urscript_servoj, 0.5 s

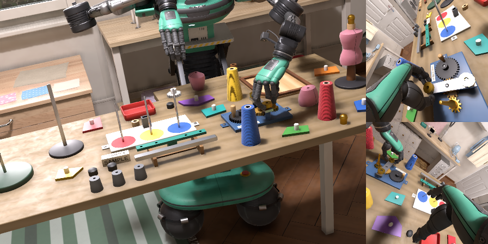R joints 89 51 -70 129 57 -92 72, 452 -95 205, 1 -1 -100, 100 0 1, 96, tips 15 -12 123, 21 106 124, 4 106 125, -13 107 122, -28 104 102. L joints 73 18 -47 48 74 -71 -46, 664 133 65, 0 0 -100, -48 88 0, 32, tips 14 -23 124, 24 -71 125, 7 -71 125, -10 -41 60, -22 -40 54. Torso joints 225. Camera 2001 -187 671, -91 4 -42, 11 98 -14
servoj([1.5451, 0.8982, -1.2282, 2.2531, 0.9887, -1.6119, 1.2614]) # right
rq_move(0) # right
set_thumb([0.015, -0.012, 0.123]) # right
set_index([0.021, 0.106, 0.124]) # right
set_middle([0.004, 0.106, 0.125]) # right
set_ring([-0.013, 0.107, 0.122]) # right
set_little([-0.028, 0.104, 0.102]) # right
servoj([1.2770, 0.3176, -0.8156, 0.8325, 1.2977, -1.2388, -0.8106]) # left
rq_move(169) # left
set_thumb([0.014, -0.023, 0.124]) # left
set_index([0.024, -0.071, 0.125]) # left
set_middle([0.007, -0.071, 0.125]) # left
set_ring([-0.010, -0.041, 0.060]) # left
set_little([-0.022, -0.040, 0.054]) # left
set_torso([0.225])

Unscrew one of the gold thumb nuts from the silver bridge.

servoj([1.5444, 0.9001, -1.2277, 2.2527, 0.9893, -1.6097, 1.2601]) # right
servoj([1.3403, 0.2454, -0.7989, 0.6443, 1.3684, -1.3038, -1.0697]) # left
rq_move(167) # left
set_thumb([0.015, -0.022, 0.124]) # left
set_ring([-0.010, -0.041, 0.064]) # left
set_little([-0.021, -0.038, 0.058]) # left
